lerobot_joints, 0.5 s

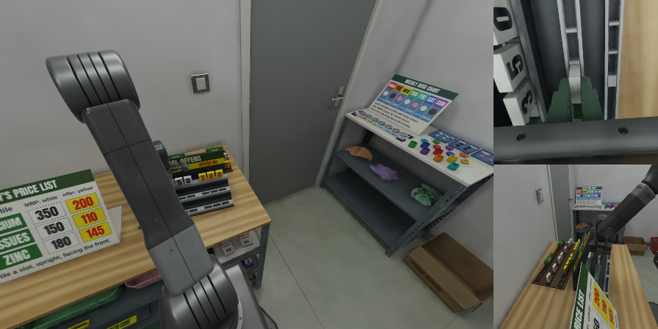R joints -13 43 95 0 42 -70, 526 38 90, 0 0 -100, -99 13 0, 11. Torso joints 540. Base. Camera -91 -34 733, 68 -31 -66, -41 -91 0
{"j1.pos": -12.6, "j2.pos": 42.8, "j3.pos": 94.8, "j4.pos": 0.1, "j5.pos": 42.3, "j6.pos": -69.9, "grip.pos": 10, "t1.pos": 540.2, "forward.pos": 0.0, "left.pos": 0.0, "turn_left.pos": 0.0}

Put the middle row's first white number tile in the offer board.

{"j1.pos": -12.6, "j2.pos": 42.9, "j3.pos": 94.7, "j4.pos": 0.1, "j5.pos": 42.4, "j6.pos": -69.9, "grip.pos": 26, "t1.pos": 540.1, "forward.pos": 0.0, "left.pos": 0.0, "turn_left.pos": 0.0}
